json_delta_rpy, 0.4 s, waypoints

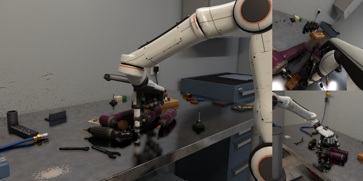R 161 -545 43, -13 -14 -98, -72 -67 19, 101, tips 21 -16 175, 21 151 175, 9 62 106, -14 57 94, -30 55 85. Camera 586 364 347, -38 -90 -19, -92 39 1

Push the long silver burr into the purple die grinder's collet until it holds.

{"arm": {"position": {"x": -1.0, "y": 0.8, "z": -5.7}, "rotation": {"roll": 1.1, "pitch": -0.6, "yaw": 0.0}, "grip": 0.69, "thumb": {"thumb_x": 1.0, "thumb_y": 5.8, "thumb_z": 1.9}, "index": {"index_x": 1.5, "index_y": -9.2, "index_z": 3.8}, "middle": {"middle_x": -0.1, "middle_y": -0.7, "middle_z": -0.7}, "ring": {"ring_x": 0.0, "ring_y": 0.0, "ring_z": 0.2}, "little": {"little_x": 0.2, "little_y": 0.0, "little_z": 0.0}}}
